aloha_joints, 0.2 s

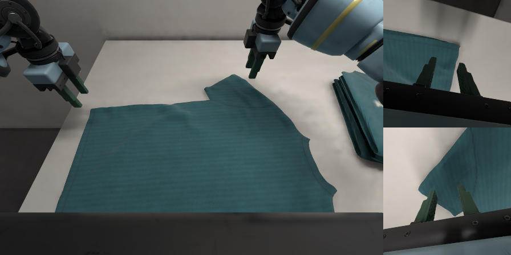R joints 117 25 -75 67 -98 100 -49, 637 -187 896, 0 1 -100, -100 0 0, 40. L joints 107 53 -64 102 -96 105 -44, 521 307 898, 0 0 -100, 100 0 0, 40. Torso joints 342. Base. Head 0 57. Camera 206 0 1228, 54 0 -84, 0 -100 0
[1.860, 0.925, -1.120, 1.781, -1.680, 1.833, -0.762, 0.37, 2.041, 0.434, -1.314, 1.173, -1.716, 1.742, -0.849, 0.37, 0.342, 0.000, 0.000, 0.000, 0.000, 0.998]

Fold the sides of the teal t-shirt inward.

[1.843, 0.921, -1.156, 1.749, -1.706, 1.781, -0.789, 0.37, 2.037, 0.338, -1.339, 0.962, -1.756, 1.686, -0.964, 0.36, 0.342, 0.000, 0.000, 0.000, 0.000, 0.998]
